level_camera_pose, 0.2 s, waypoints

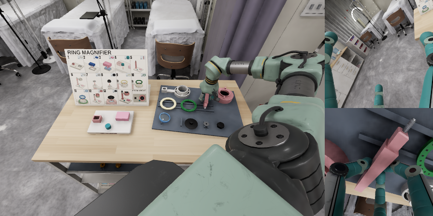R 246 590 593, 6 98 19, -95 0 30, 15, tips 0 -21 147, 9 9 144, -9 9 144. L -516 302 -202, -41 10 91, 90 19 39, 142, tips 0 82 147, 71 -41 147, -71 -41 147. Base. Head -40 49. Camera 1423, 0 75 66, 100 0 0
R561648398506598519405500530015t500500500i500500500m500500500 L371575200459510591590519539142t500500500i500500500m500500500 B500500500 E500500

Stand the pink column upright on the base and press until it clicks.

R561646398506598519405500530000t500520491i488489491m511490491 L371576199
